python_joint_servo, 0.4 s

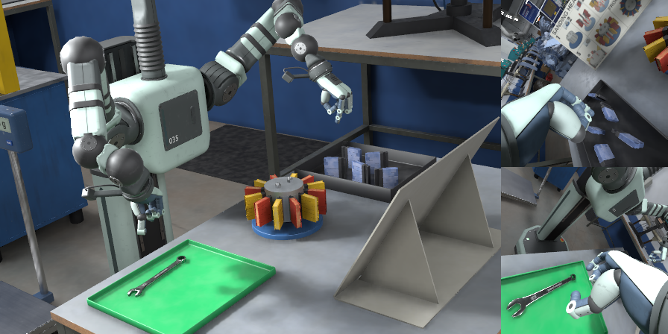R joints 151 23 -36 98 -53 -74 -114, 359 -365 124, 2 1 -100, -48 88 0, 29, tips 13 11 91, 13 68 91, 5 36 62, -8 34 55. L joints 154 54 52 128 68 -3 -22, 445 244 180, 0 1 -100, -100 3 0, 0, tips 18 -37 68, 15 -40 104, 5 -37 63, -8 -33 56. Torso joints 596. Base. Camera 1416 -1276 784, -60 71 -37, 79 61 -9
right.servo_j([2.632, 0.404, -0.636, 1.712, -0.931, -1.294, -1.981])
right.gripper.move(0.029)
right.move_thumb(0.013, 0.011, 0.091)
right.move_index(0.013, 0.068, 0.091)
right.move_middle(0.005, 0.036, 0.062)
right.move_ring(-0.008, 0.034, 0.055)
left.servo_j([2.695, 0.945, 0.907, 2.241, 1.186, -0.051, -0.388])
left.gripper.move(0.000)
left.move_thumb(0.018, -0.037, 0.068)
left.move_index(0.015, -0.040, 0.104)
left.move_middle(0.005, -0.037, 0.063)
left.move_ring(-0.008, -0.033, 0.056)
torso.move(0.596)
base.move(0.000, 0.000, 0.000)

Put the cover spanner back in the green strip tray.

right.servo_j([2.744, 0.456, -0.641, 1.744, -0.878, -1.262, -1.811])
right.move_index(0.013, 0.068, 0.092)
left.servo_j([2.693, 0.943, 0.907, 2.239, 1.185, -0.051, -0.388])
left.move_index(0.015, -0.040, 0.105)
left.move_middle(0.005, -0.036, 0.063)
